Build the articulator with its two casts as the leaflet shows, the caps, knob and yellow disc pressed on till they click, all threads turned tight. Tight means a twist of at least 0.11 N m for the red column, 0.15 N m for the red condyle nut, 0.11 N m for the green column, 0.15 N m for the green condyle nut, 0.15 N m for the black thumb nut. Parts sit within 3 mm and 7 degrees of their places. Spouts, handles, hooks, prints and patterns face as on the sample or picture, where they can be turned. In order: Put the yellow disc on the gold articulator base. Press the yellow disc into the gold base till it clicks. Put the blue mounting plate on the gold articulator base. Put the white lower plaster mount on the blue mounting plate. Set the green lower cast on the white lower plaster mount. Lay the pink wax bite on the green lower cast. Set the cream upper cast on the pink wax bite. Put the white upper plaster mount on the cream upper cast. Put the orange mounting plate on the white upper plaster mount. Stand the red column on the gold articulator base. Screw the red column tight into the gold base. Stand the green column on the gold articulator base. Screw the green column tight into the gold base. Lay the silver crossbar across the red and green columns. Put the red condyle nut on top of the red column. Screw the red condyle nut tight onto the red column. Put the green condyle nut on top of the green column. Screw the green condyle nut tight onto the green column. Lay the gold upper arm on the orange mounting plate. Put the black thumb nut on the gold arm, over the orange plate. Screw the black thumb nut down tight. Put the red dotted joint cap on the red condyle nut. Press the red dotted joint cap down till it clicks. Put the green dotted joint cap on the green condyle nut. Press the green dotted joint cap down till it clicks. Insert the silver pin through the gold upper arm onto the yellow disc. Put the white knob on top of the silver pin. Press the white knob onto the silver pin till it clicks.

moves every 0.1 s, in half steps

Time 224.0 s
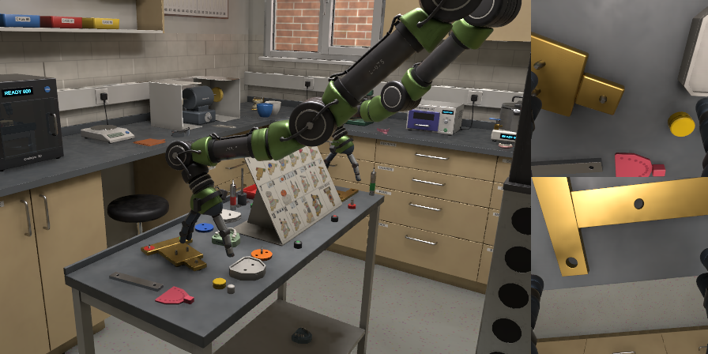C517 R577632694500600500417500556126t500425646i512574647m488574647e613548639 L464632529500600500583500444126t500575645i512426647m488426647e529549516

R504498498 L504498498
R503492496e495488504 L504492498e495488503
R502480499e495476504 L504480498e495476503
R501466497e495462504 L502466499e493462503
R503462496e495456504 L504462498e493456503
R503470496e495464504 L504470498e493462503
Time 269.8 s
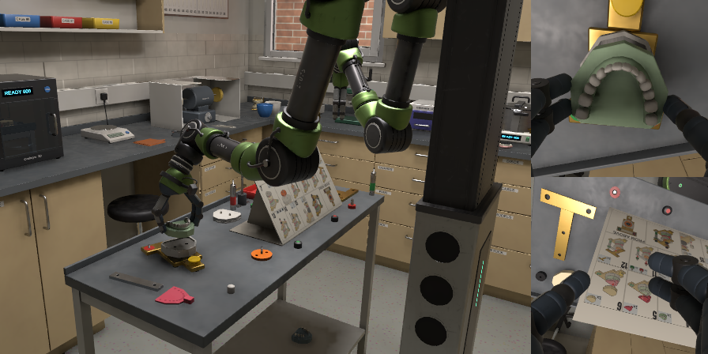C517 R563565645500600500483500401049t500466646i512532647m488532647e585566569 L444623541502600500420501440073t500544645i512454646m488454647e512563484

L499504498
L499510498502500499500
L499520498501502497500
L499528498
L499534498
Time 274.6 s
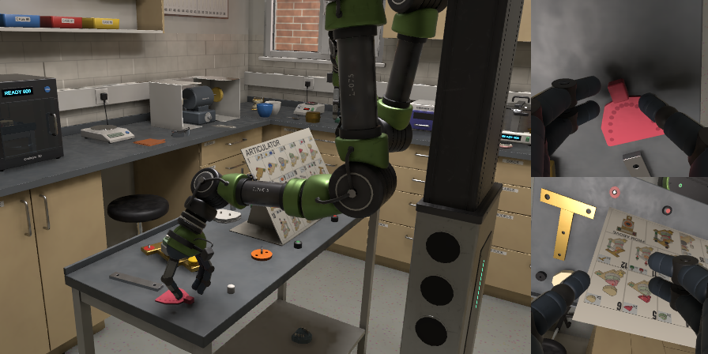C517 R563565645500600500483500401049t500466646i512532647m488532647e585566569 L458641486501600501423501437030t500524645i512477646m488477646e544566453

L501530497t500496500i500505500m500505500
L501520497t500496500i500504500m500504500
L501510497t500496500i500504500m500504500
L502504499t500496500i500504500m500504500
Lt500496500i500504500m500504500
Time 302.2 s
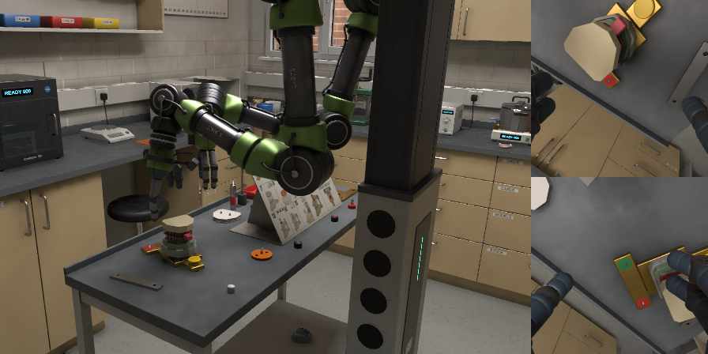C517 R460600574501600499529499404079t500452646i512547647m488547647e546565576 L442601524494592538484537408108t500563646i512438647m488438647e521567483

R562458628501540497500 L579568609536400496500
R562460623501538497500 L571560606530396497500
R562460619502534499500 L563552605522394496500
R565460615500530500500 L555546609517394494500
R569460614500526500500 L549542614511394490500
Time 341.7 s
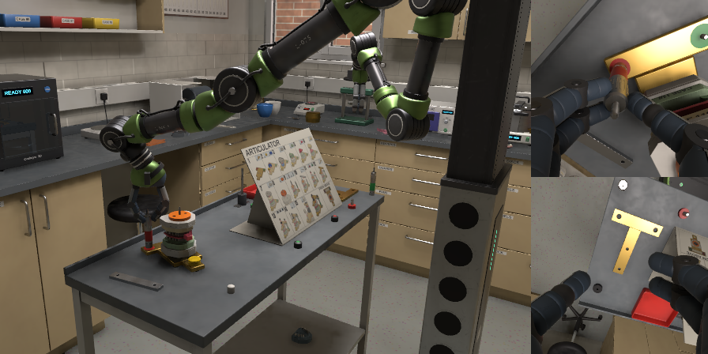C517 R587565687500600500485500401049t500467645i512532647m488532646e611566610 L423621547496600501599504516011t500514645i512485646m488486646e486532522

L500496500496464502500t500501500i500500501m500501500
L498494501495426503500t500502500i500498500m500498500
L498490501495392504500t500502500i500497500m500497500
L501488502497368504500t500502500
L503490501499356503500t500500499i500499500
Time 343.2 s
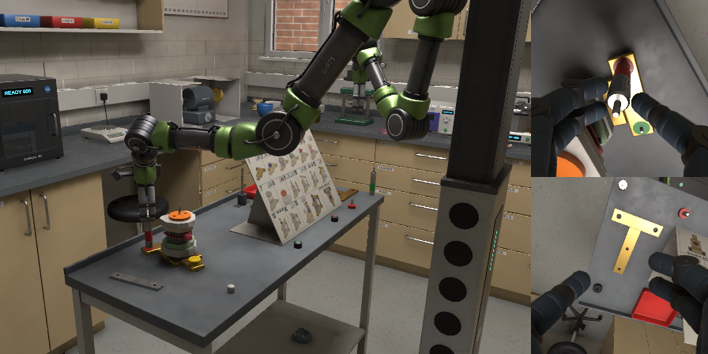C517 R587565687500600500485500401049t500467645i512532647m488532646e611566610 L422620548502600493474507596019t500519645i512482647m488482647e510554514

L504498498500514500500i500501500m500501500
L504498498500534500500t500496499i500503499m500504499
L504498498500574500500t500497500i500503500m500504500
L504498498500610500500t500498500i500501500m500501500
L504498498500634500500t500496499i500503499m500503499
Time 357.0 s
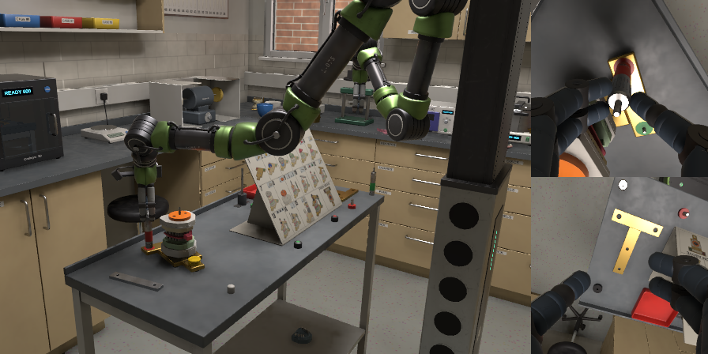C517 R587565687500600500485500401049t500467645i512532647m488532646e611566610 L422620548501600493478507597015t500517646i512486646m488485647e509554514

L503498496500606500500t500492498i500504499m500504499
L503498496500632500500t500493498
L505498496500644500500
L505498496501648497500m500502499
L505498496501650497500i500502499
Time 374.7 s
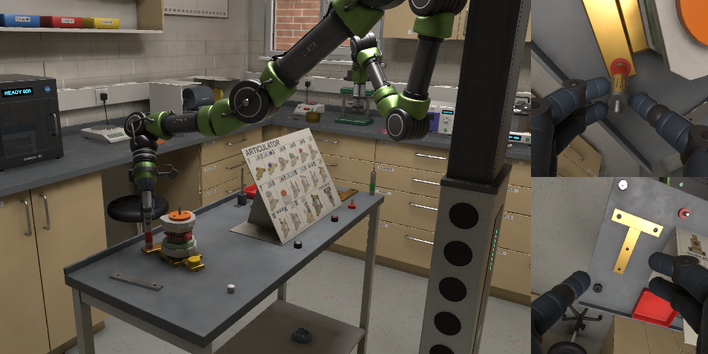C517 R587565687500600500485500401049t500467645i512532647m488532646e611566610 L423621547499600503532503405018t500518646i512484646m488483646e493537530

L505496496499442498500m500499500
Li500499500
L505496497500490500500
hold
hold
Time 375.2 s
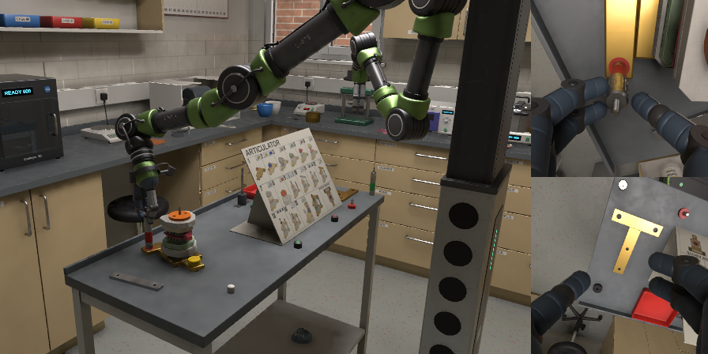C517 R587565687500600500485500401049t500467645i512532647m488532646e611566610 L423621547499600502555502417019t500519646i512483647m488482646e488531530

hold
L504498498500506500500t500494500i500505500m500505500
L504498498500514500500
L504498498500524500500t500494500i500505500
L503498496500534500500t500499500i500500499m500502500
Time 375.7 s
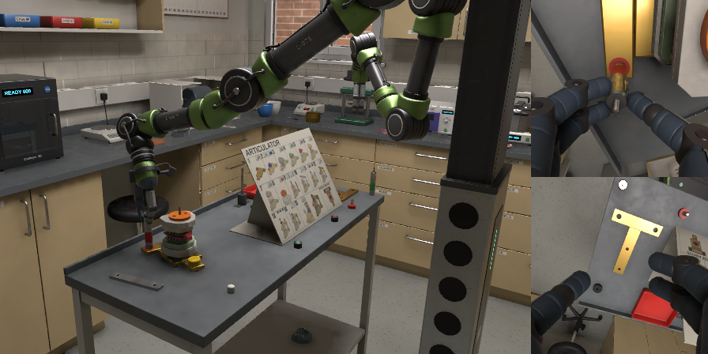C517 R587565687500600500485500401049t500467645i512532647m488532646e611566610 L423621547499600502548502412012t500515646i512485647m488486647e489533530

L503498496501552502500t500487494i500510496m500509496
L501498497501568502500t500476487i500519492m500518492
L502498499500578500500t500468479i500526487m500524487
L502496499500580500500t500470481m500524488
L502496499500570500500i500524488
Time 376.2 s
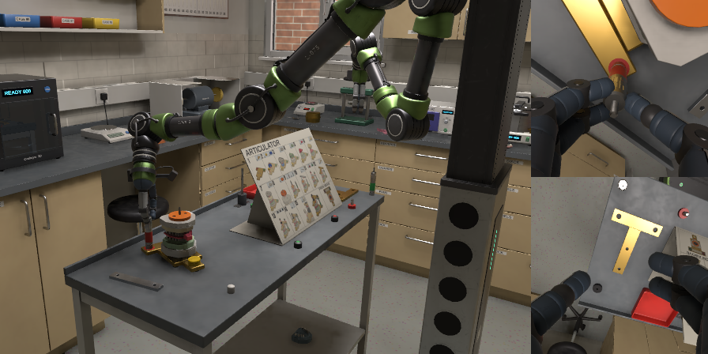C517 R586565687500600500485500401049t500467645i512532647m488532646e611566610 L422621547501600503499503400007t500512644i512487646m488487646e498542529

L502494499498560501500
L502494499499552503500
L502494499499548503500
L504494498501548502500
L504494498500546500500
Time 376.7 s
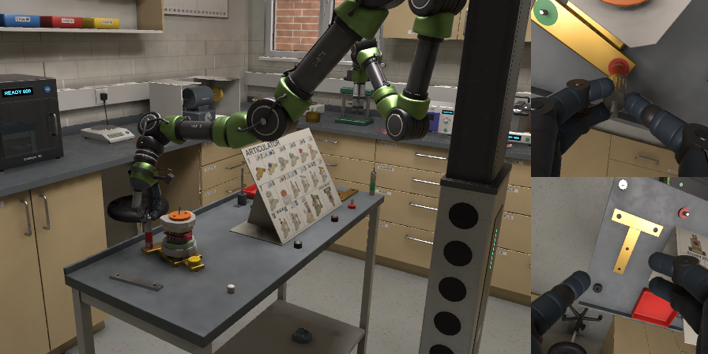C517 R586565687500600500485500401049t500467645i512532647m488532646e611566610 L422621547501600503462503408007t500512644i512487646m488487646e506549526

L504496498500536500500
L504496498500526500500
L504496498500520500500
L504498498500496500500
hold
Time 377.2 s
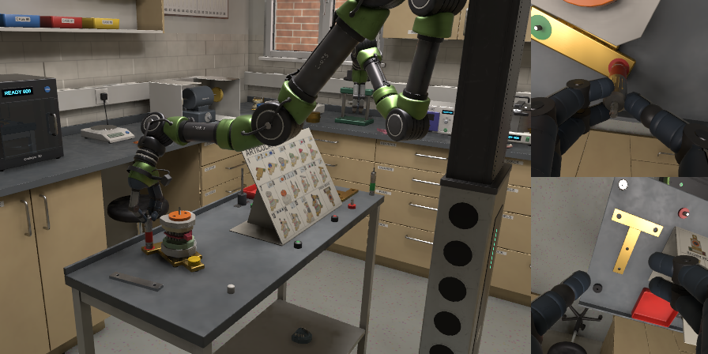C517 R587565687500600500485500401049t500467645i512532647m488532646e611566610 L422621547502600503450503413007t500512644i512487646m488487646e508551525

hold
hold
hold
L504496498500508500500
L504496498500514500500
hold
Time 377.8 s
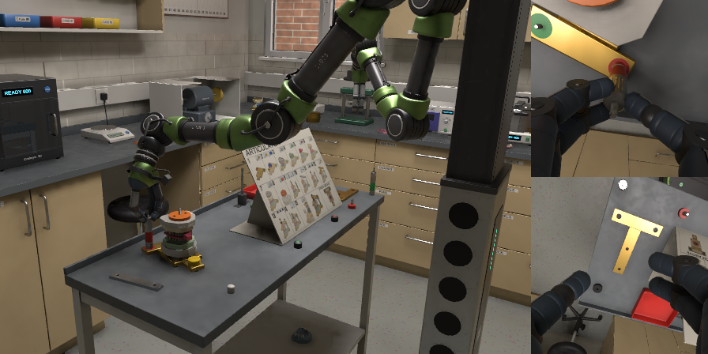C517 R586565687500600500485500401049t500467645i512532647m488532646e611566610 L422621547502600503450503413007t500512644i512487646m488488646e508551525

L504496498500508500500
hold
hold
hold
R509512496500502500500 Lt500478489i500519492m500518492
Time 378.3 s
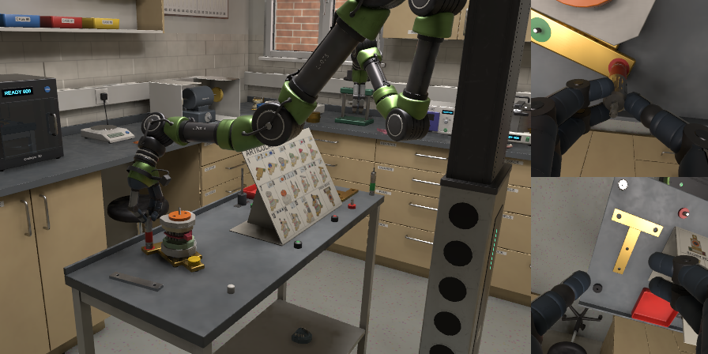C517 R586565687500600500485500401049t500467645i512532647m488532646e611566610 L422621547502600502446503416007t500512644i512487646m488488646e509551525

R517530494500504500500 L504494498t500492497i500507498m500506498
R533562489500508500500 L504492498t500501500i500499500m500499500
R543590484498510501500 L504486498t500502500i500498500m500498500
R553612482498512501500 L505472496t500503499i500497499m500497499
R557622480498514501500 L506452495t500503499i500497499m500497499
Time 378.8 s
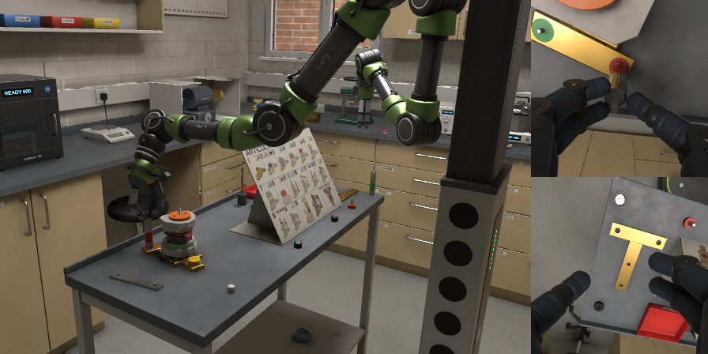C517 R593579685500600499479499402049t500467645i512532647m488532646e617568599 L422619547502600502446503416014t500515645i512484646m488484646e509551525

R557626480500514500500 L514426482501502502500t500513500i500488500m500488500
R555624481500514500500 L524402467498508501500t500521501i500480501m500480501
R549616482500512500500 L545392440498514501500m500482501
R543604484500510500500 L563390418498520501500
R532578487500506500500 L577396400498524501500t500505500
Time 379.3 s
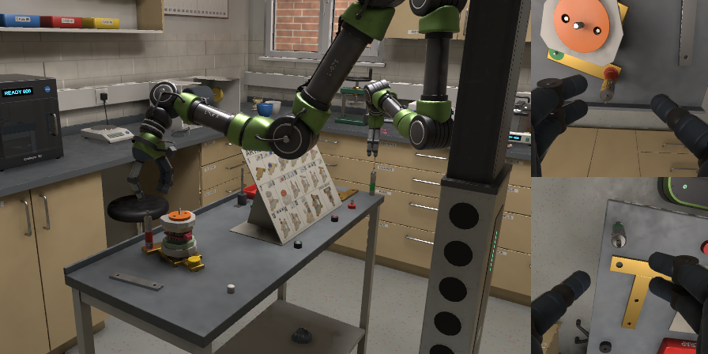C517 R604607681500600498469498405049t500467645i512532647m488532646e621567584 L430598536501600502439502421054t500536645i512465647m488465647e517557519

R523554492500504500500 L584398392498526501500
R511528495 L586402387498526501500
R505512497 L586406387498526501500
L586408387497528499500
L585412388497528499500
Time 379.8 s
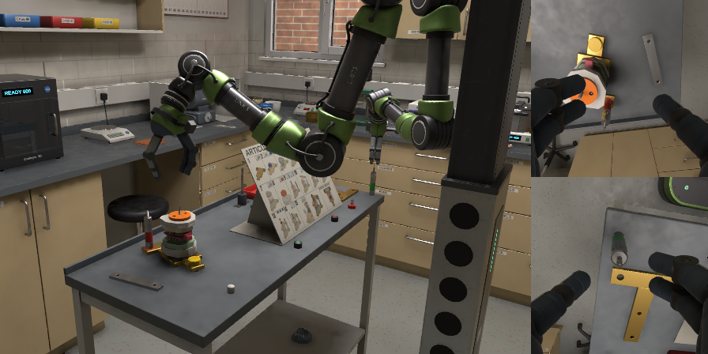C517 R606612680500600498468498405049t500467645i512532647m488532646e621567581 L448577513500600501425501434056t500537645i512464647m488464647e533564509

L581420394497526499500
L572432405498522501500
L558450426500518500500
L540468448500512500500
L522484472
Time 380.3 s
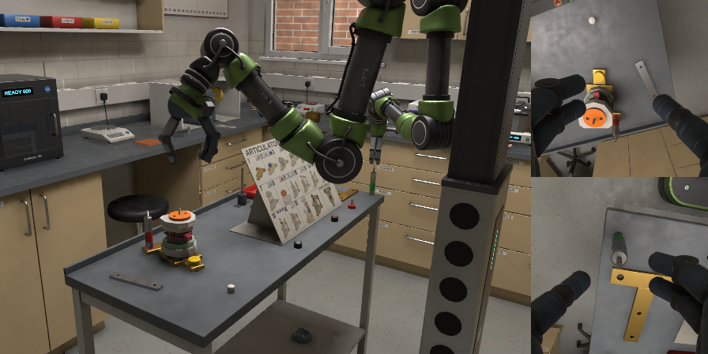C517 R606612680500600498468498405049t500467645i512532647m488532646e621567582 L460565496499600501416500445056t500537645i512464647m488464647e540566504

hold
hold
hold
hold
L504498498
R502502499501502502500t500505500i500495500m500495500
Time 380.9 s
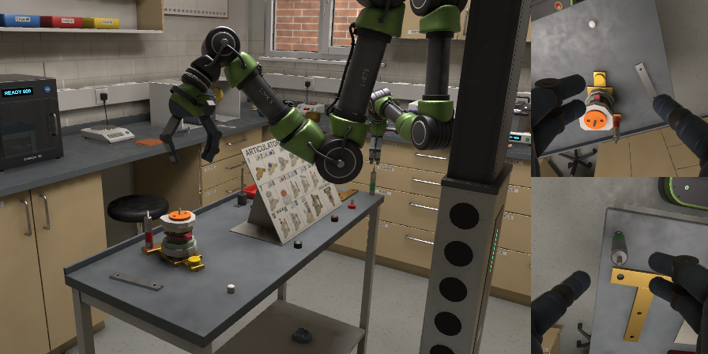C517 R606612680500600498468498405049t500467645i512532647m488532646e621567582 L461565496500600500416500446056t500537645i512464647m488464647e540566503

R503510501
R501524502i500495500m500495500
R501538502t500505500i500495500m500495500
R501548502t500505500i500495500m500495500
R501552502i500495500m500495500
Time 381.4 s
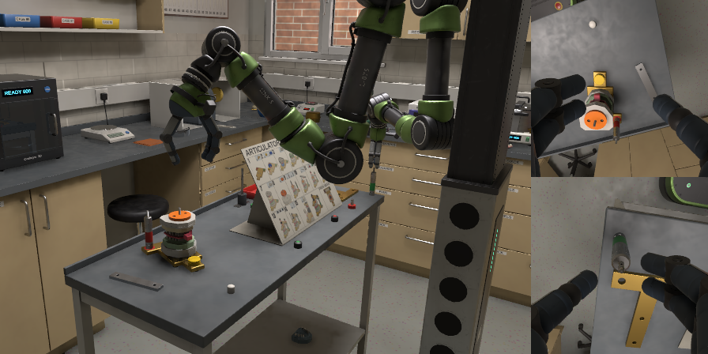C517 R606617681499600498468498405035t500474645i512525647m488525646e621567581 L461565496500600500416500445056t500537645i512464647m488464647e540566503

R502544499t500504500i500495500m500495500
R502532499t500504500i500495500m500495500
R502520499t500504500i500495500m500495500
Rt500504500i500495500m500495500
Rt500504500i500495500m500495500
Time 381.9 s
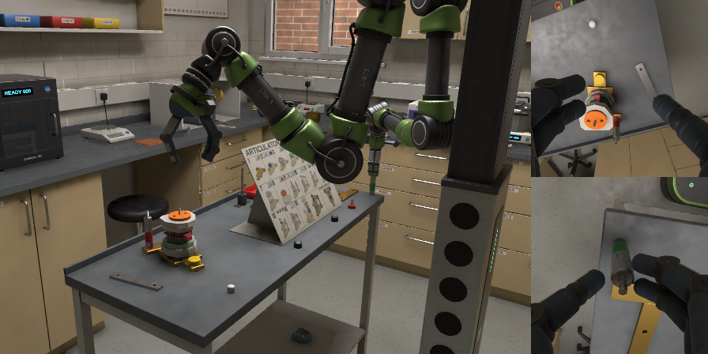C517 R606624681499600498468498405022t500479645i512518647m488518646e621567581 L461565496500600500416500445056t500537645i512464647m488464647e540566503

Rt500504500i500495500m500495500
Rt500504500i500495500m500495500
Rt500504500i500495500m500495500
Rt500504500i500495500m500495500
Rt500502499i500499499m500499499
Rt500504498i500497498m500497498
hold
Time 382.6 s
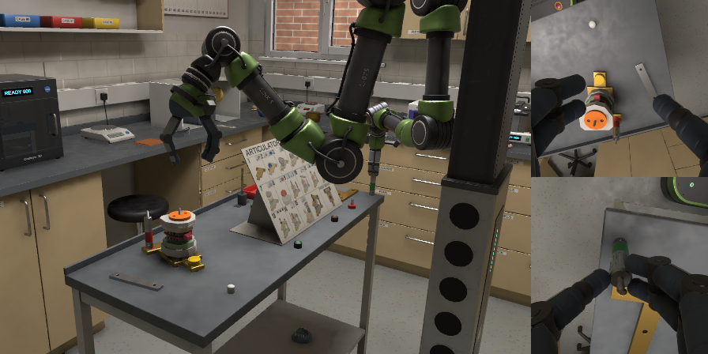C517 R606624681499600498468498405012t500484645i512513647m488513646e621567581 L461565496500600500416500445056t500537645i512464647m488464647e540566503

Rt500505499i500495499m500495499
Rm500496499
hold
R503498501
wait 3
R502496499
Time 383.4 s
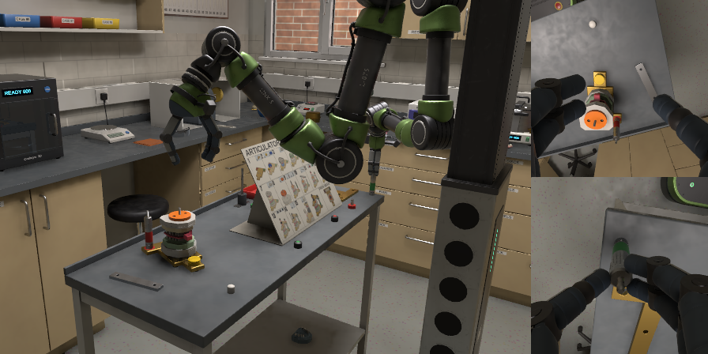C517 R606624681499600498468498405012t500484646i512512647m488513647e621567582 L461565496500600500416500445056t500537645i512464647m488464647e540566503

R501492497
R496484491500498500500
R489474481500494500500
R472464458502484499500
R456456434502476499500
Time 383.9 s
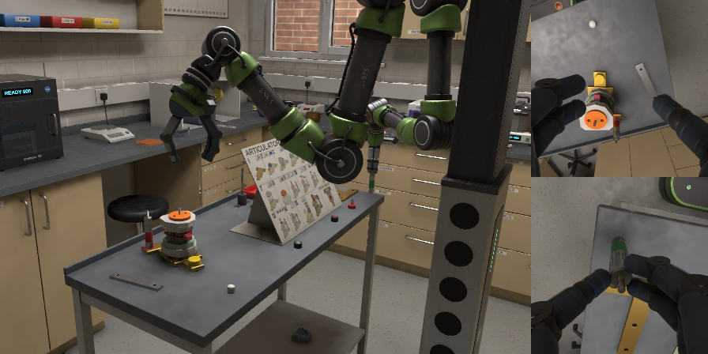C517 R603620677500600499473499404012t500484646i512512647m488513647e623566579 L461565496500600500416500445056t500537645i512464647m488464647e540566503

R440456413503468501500
R433458403501462502500
R435464402500462500500
R455474431498474501500
hold
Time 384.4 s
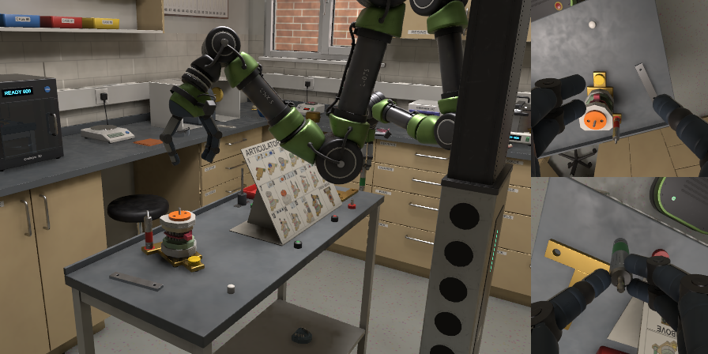C517 R590612659500600500496500400012t500484646i512513647m488513647e634563568 L461565495500600500416500445056t500537645i512464647m488464647e540566503

hold
hold
hold
hold
hold
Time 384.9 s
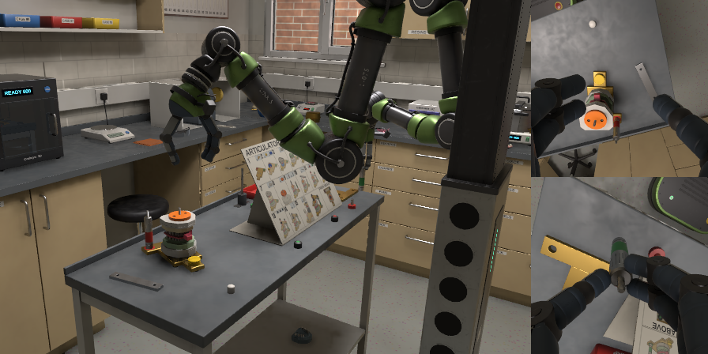C517 R590612659500600499496499400012t500484646i512513647m488513647e634562568 L461565496500600500416500445056t500537645i512464647m488464647e540566503

R492496488
R478492477496502497500
R455484455493502494500
R436478437492502493500
R423472419492500493500
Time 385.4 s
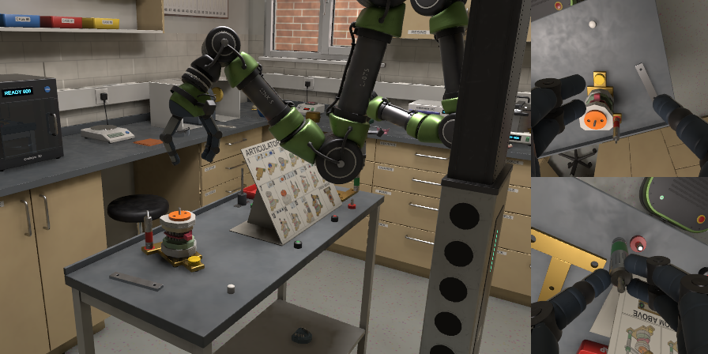C517 R582610651503600496495496400012t500484646i512513647m488513647e638563572 L461565496500600500416500445056t500537645i512464647m488464647e540566503

R417470411493496494500
R418468404496490495500
R419470401496484497500
R423468397498476501500
R426468393499470503500
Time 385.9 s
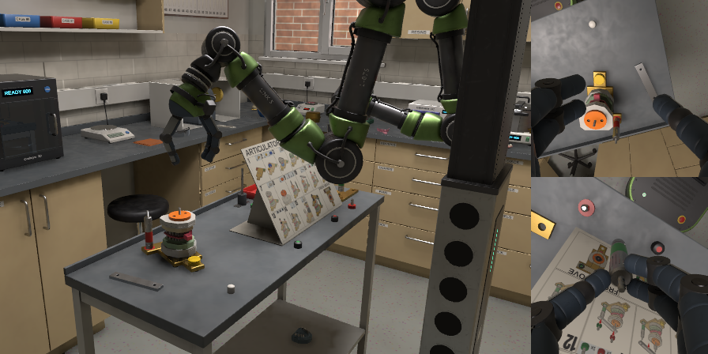C517 R566604633506600495503495400012t500484646i512513647m488513647e641564585 L461565496500600500416500445056t500537645i512464647m488464647e540566503

R430468392498464505500
R431468391498460505500
R433468390496458506500
R434470392494456505500
R439470398493458503500
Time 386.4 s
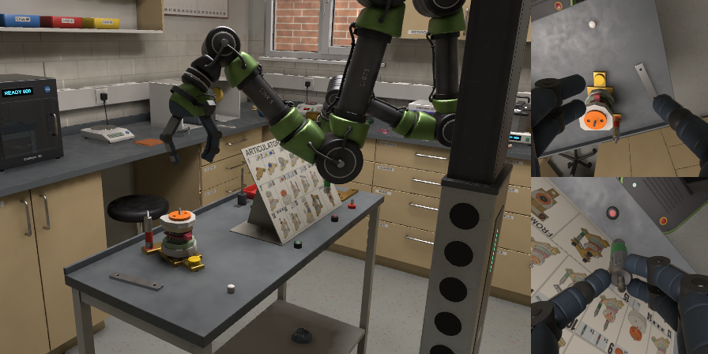C517 R549598608505600495534494406012t500484646i512513647m488513647e637566595 L461565496500600500416500445056t500537645i512464647m488464647e540566503

R447474410492462502500
R459480431494470501500
R474486453496480502500
R488492475496488502500
R498494490
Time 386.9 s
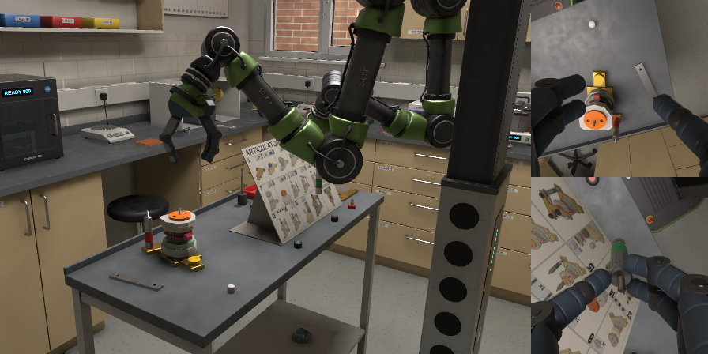C517 R542594596505600493550492414012t500484646i512513647m488513647e629567597 L461565495500600500416500445056t500537645i512464647m488464647e540566503

hold
hold
hold
B500501500
Rt500505498i500495498m500498500 B502508500
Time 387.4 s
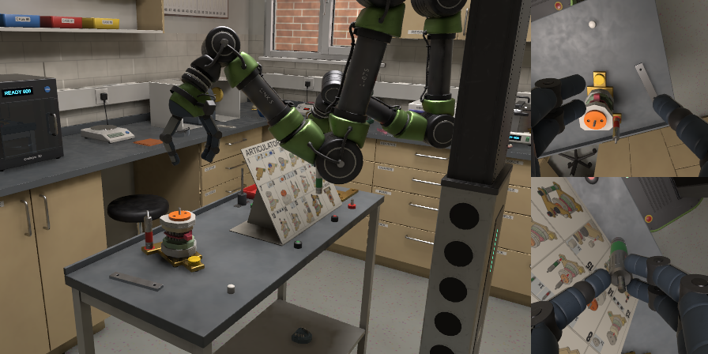C517 R542594596505600493551491414012t500484646i512513647m488513647e628567596 L461565496500600500416500445056t500537645i512464647m488464647e540566503

B506520500
B511533500
B514544500
Rm500496498 B516551500
B517553499
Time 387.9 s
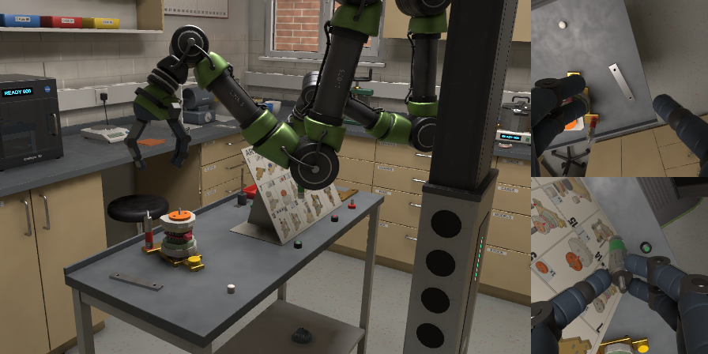C517 R524594581505600493551491414011t500485645i512513647m488513647e613567584 L443565481500600500416500445056t500537645i512464647m488464647e525566491

R501498497502500499500 B516549499
B513541500
R512498507 B509530500
B505517500
hold
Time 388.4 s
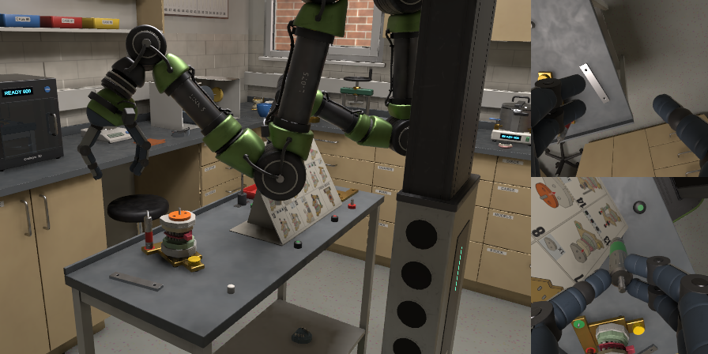C517 R510594569505600493551492414011t500485645i512513647m488513647e598567571 L428565470500600501416500446056t500537645i512464647m488464647e509566478

hold
hold
hold
hold
hold
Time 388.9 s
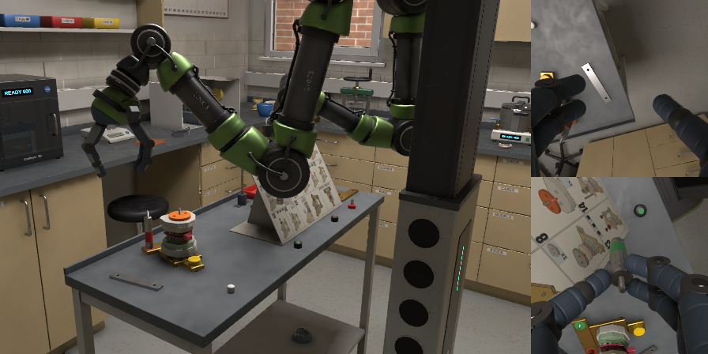C517 R511594571505600493551492414011t500485645i512512647m488513647e597567571 L429565471500600500416500446056t500537645i512464647m488464647e509566478

hold
hold
hold
hold
hold
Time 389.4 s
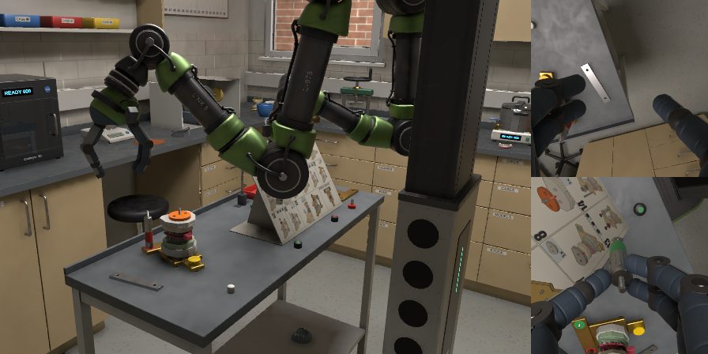C517 R511594570505600493551492414011t500485645i512512647m488513647e597567571 L429565470500600500416500446056t500537645i512464647m488464647e509566478

hold
R489498490500494500500
R474498481501486502500
R445498466501472502500
R419500458504462503500
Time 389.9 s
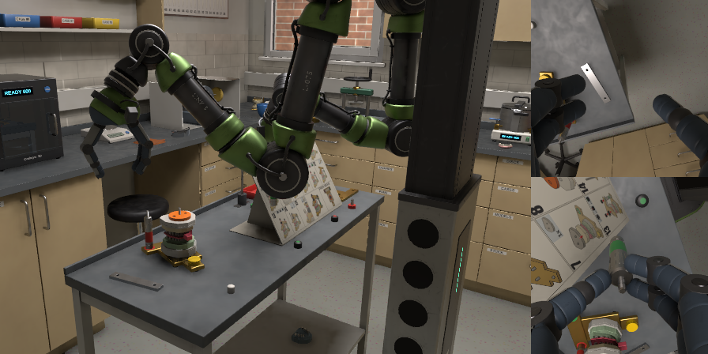C517 R505594567505600494559492420011t500485645i512512647m488513647e593567571 L429565470500600500416500446056t500537645i512464647m488464647e509566478

R395508461504458505500
R382514469505458506500
R375522483503462507500
R373526493503466507500
R374530504501470506500i500494497m500498499
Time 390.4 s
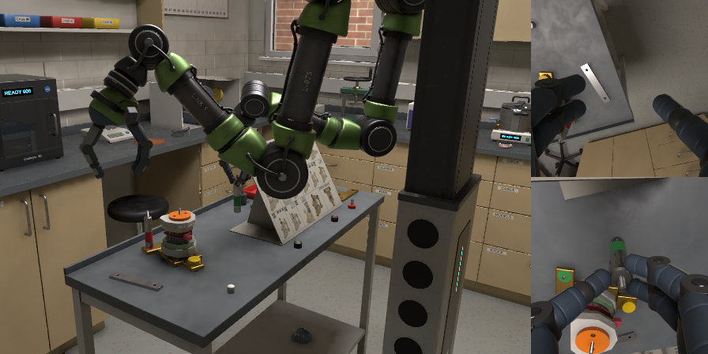C517 R479599562503600499580497440011t500485645i512512647m488513647e575567567 L429565470500600500416500446056t500537645i512464647m488464647e509566478

R374532508500470504500
R374534510500472504500
R377536511500474504500
R388536510499476503500
R403534510499480503500
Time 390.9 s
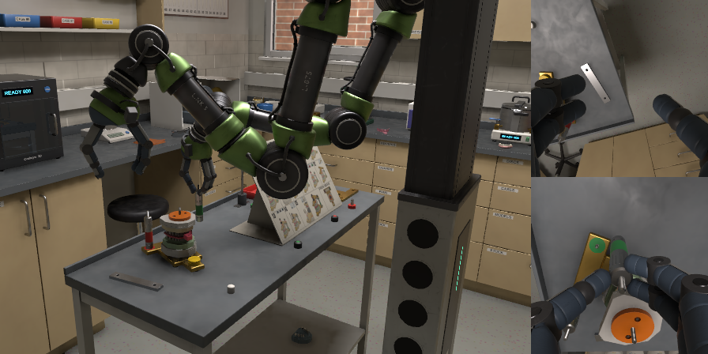C517 R452607563502600499590497457011t500485645i512512647m488513647e554562566 L429565470500600500416500446056t500537645i512464647m488464647e509566478

R429528509499486503500
R454520506501490502500
R478510504
hold
hold
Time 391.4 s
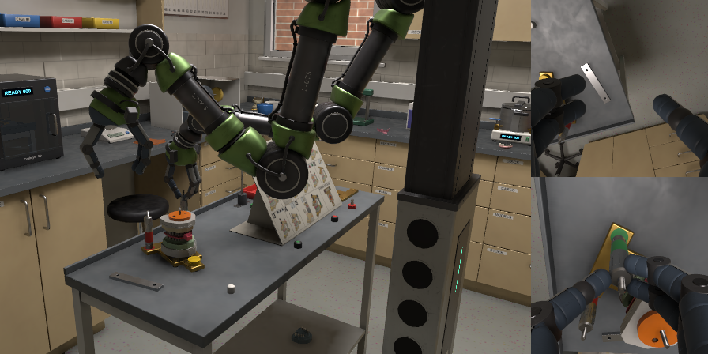C517 R444611564502600500592498462011t500485645i512512647m488513647e546558566 L429565470500600500416500446056t500537645i512464647m488464647e509566478

hold
R503498501
hold
R503500501498500501500
R504504500
R505510502496500502500
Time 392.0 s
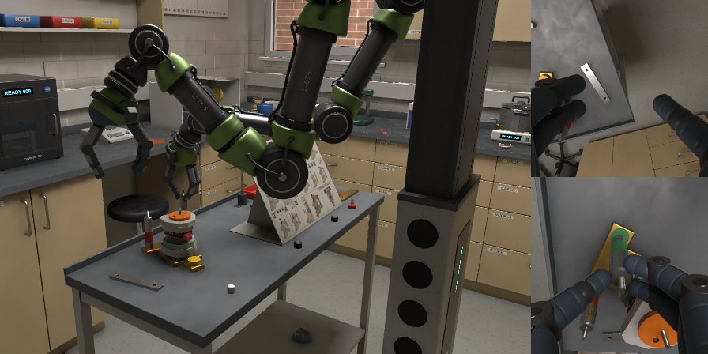C517 R444611564502600499592498462011t500485645i512512647m488513647e546558566 L429565470500600500416500446056t500537645i512464647m488464647e509566478

R507518501495500503500
R505522502493500503500
R505524502
R504520500
R503514501
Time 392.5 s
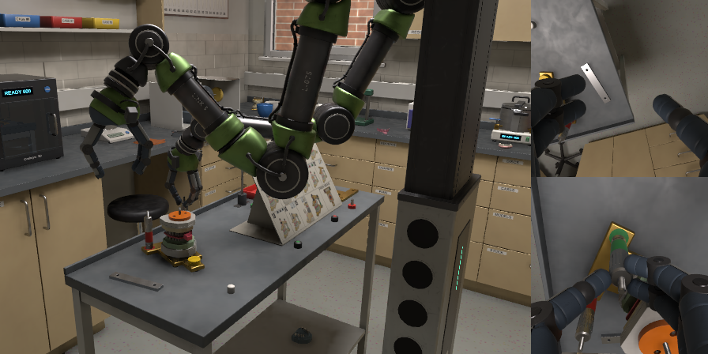C517 R444616565500600495592498462011t500485645i512512647m488513647e547559567 L429565470500600500416500446056t500537645i512464647m488464647e509566478

R502508499
hold
hold
hold
R504498500
R504498498
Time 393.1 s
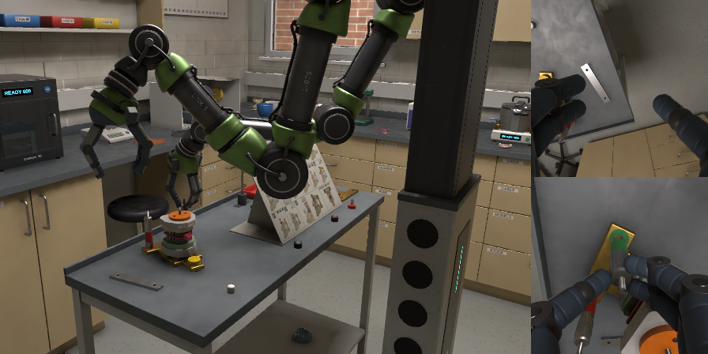C517 R444617564500600495592498462011t500485645i512512647m488513647e547559567 L429565470500600500416500446056t500537645i512464647m488464647e509566478

R504500498
R504502498
R503504501
R503506501
R503506501
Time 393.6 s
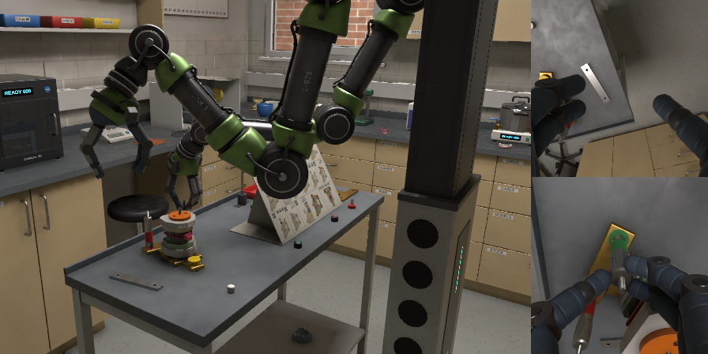C517 R444619564500600495592498462011t500485645i512512647m488513647e547559566 L429565470500600500416500446056t500537645i512464647m488464647e509566478

R504506500
hold
hold
hold
R502500499500524500500
R502500499500552500500
